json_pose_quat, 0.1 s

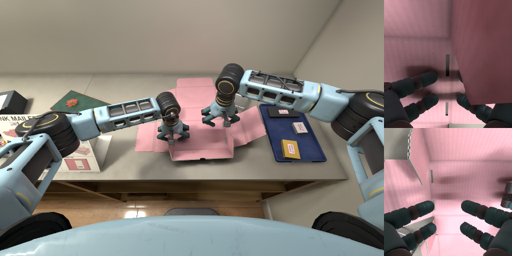R 466 -108 90, 2 0 -100, -6 100 0, 34, tips 19 -25 109, 19 25 109, -19 25 110, -19 -25 110. L 448 77 -2, 0 0 -100, -6 100 0, 28, tips 19 23 111, 19 -22 111, -19 -22 111, -19 21 112. Base. Head 0 58. Camera 118 -2 605, 53 0 -85, 0 -100 0
{"right": {"position": [0.466, -0.108, 0.090], "rotation": [0.009, -0.028, 1.000, 0.001], "gripper": 0.034, "thumb": [0.019, -0.025, 0.109], "index": [0.019, 0.025, 0.109], "middle": [-0.019, 0.025, 0.110], "ring": [-0.019, -0.025, 0.110]}, "left": {"position": [0.448, 0.077, -0.002], "rotation": [0.002, -0.030, 1.000, 0.001], "gripper": 0.028, "thumb": [0.019, 0.023, 0.111], "index": [0.019, -0.022, 0.111], "middle": [-0.019, -0.022, 0.111], "ring": [-0.019, 0.021, 0.112]}, "base": [0.000, 0.000, 0.000], "head": [-0.001, 1.011]}

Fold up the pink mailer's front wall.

{"right": {"position": [0.405, -0.094, 0.085], "rotation": [0.002, -0.028, 1.000, 0.001], "middle": [-0.019, 0.025, 0.109], "ring": [-0.019, -0.025, 0.109]}, "left": {"position": [0.451, 0.080, -0.012], "rotation": [0.004, -0.029, 1.000, 0.000], "gripper": 0.031, "thumb": [0.019, 0.026, 0.113], "index": [0.019, -0.022, 0.112], "middle": [-0.019, -0.021, 0.110], "ring": [-0.019, 0.021, 0.111]}}
